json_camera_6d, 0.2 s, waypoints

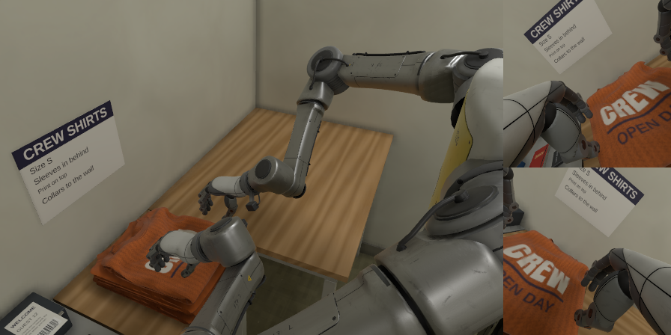R -102 128 1046, -25 74 63, -88 -44 17, 39, tips 14 21 134, 25 76 135, 6 77 135, -11 79 131. L -182 233 892, -25 73 64, 88 45 -17, 41, tips 14 -22 134, 24 -78 136, 6 -79 135, -11 -79 131. Base. Camera 854, 0 -83 -56
{"right": {"position": [-0.102, 0.128, 1.046], "rotation": [-0.402, 0.511, -0.760, -0.880, -0.445, 0.167], "gripper": 0.039, "thumb": [0.014, 0.021, 0.134], "index": [0.025, 0.076, 0.135], "middle": [0.006, 0.077, 0.135], "ring": [-0.011, 0.079, 0.131]}, "left": {"position": [-0.182, 0.233, 0.892], "rotation": [0.405, -0.518, 0.753, 0.879, 0.446, -0.166], "gripper": 0.041, "thumb": [0.014, -0.022, 0.134], "index": [0.024, -0.078, 0.136], "middle": [0.006, -0.079, 0.135], "ring": [-0.011, -0.079, 0.131]}, "base": [0.000, 0.000, 0.000]}

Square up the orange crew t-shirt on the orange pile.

{"right": {"position": [-0.071, 0.147, 1.042], "rotation": [-0.402, 0.512, -0.759, -0.869, -0.475, 0.139], "gripper": 0.038, "thumb": [0.014, 0.025, 0.134], "index": [0.025, 0.076, 0.135], "middle": [0.006, 0.077, 0.135], "ring": [-0.011, 0.079, 0.132]}, "left": {"position": [-0.152, 0.251, 0.889], "rotation": [0.404, -0.520, 0.752, 0.867, 0.479, -0.135], "gripper": 0.038, "thumb": [0.014, -0.023, 0.134], "index": [0.024, -0.078, 0.136], "middle": [0.006, -0.077, 0.135], "ring": [-0.011, -0.079, 0.131]}, "base": [0.000, 0.000, 0.000]}
